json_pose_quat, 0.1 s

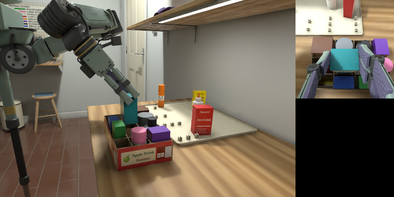R 581 -314 957, 65 4 -76, 7 -100 1, 50. Base. Camera 495 -831 1082, 26 93 -26, 96 -27 2
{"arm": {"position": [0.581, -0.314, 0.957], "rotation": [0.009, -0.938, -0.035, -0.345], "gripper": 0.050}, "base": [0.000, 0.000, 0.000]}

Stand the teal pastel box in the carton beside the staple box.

{"arm": {"position": [0.581, -0.315, 0.952], "rotation": [0.011, -0.940, -0.033, -0.340], "gripper": 0.040}}
